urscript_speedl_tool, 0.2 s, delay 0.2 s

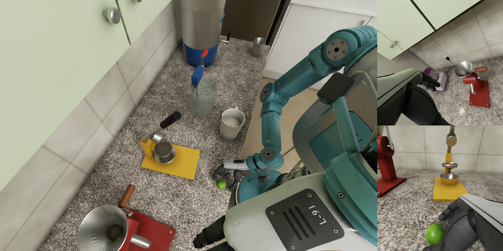R 131 777 200, -36 78 -52, -82 0 57, 41, tips 15 8 125, 15 84 126, 7 43 74. L 66 274 14, 0 100 0, 92 0 40, 96, tips 15 12 123, 21 -106 124, 4 -106 125. Camera 796, -1 85 53, 100 1 0

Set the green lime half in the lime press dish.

speedl(in_tool([0.000, 0.000, 0.000, 0.00, 0.00, 0.00]), a=5) # right
rq_move(155) # right
set_thumb([0.000, 0.008, 0.000]) # right
set_index([0.003, 0.000, 0.005]) # right
set_middle([0.000, 0.000, 0.000]) # right
speedl(in_tool([0.000, 0.000, 0.000, 0.00, 0.00, 0.00]), a=5) # left
rq_move(0) # left
set_thumb([0.000, 0.000, 0.000]) # left
set_index([0.000, 0.000, 0.000]) # left
set_middle([0.000, 0.000, 0.000]) # left
